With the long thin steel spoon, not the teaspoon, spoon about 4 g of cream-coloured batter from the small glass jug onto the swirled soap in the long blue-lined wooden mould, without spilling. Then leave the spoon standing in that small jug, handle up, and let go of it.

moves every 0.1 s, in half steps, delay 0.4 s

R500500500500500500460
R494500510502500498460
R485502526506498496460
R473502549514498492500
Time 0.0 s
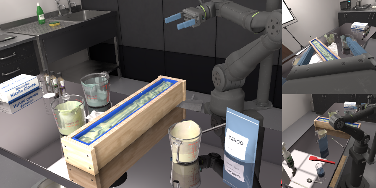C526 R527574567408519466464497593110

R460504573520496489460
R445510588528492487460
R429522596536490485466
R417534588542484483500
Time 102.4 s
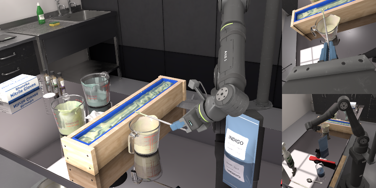C526 R519633461435560547559500581006

hold
R496500504
R490500508
R478502515
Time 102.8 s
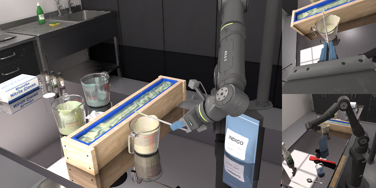C526 R519633461435560547559500581006

R467502521
R455502533
R447504539
R443506540
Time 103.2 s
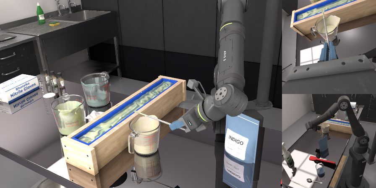C526 R518633462435560547559500581006

R447504537498500498500
R459486529488500484500
R469462523475500465500
R479448517465500453500
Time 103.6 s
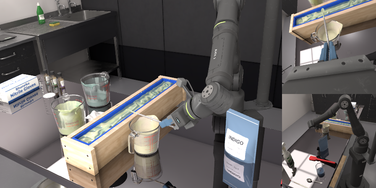C526 R509634468435560547559500581006

R482444515461500447500
R475442517460500445500
R469448519460500445500
R461450525460500445500
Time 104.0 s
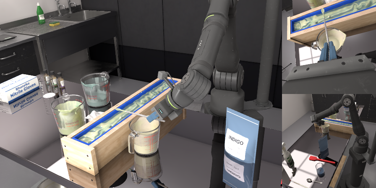C526 R499631475444572541559500581006

R463458527463500451500
R473474519475500469500
R492490506
hold
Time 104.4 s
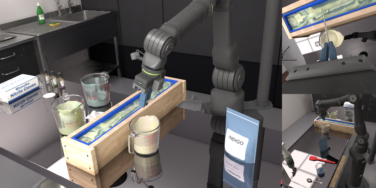C526 R494619479479597516559500581006

R502498498
R504484496
R512468490
R539466473
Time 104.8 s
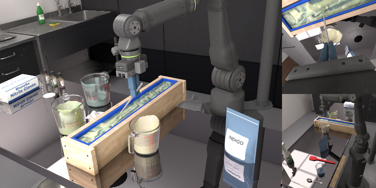C526 R489613482502600497559501581006

R569476452500500498500
R588490436
R592506435498500496500
R561542458490500486500
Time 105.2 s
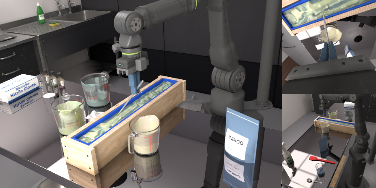C526 R490610481502600498559501581006

R522572485483500477500
R496584502483500475500
R490578508487500482500
R490562508490500488500
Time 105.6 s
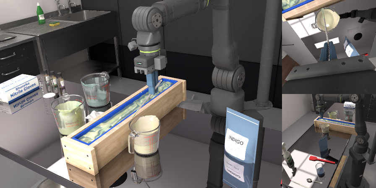C526 R507607469503600498559500581006

R494542506494500492500
R498520502
R500512500504502504500
R508520492525502535500
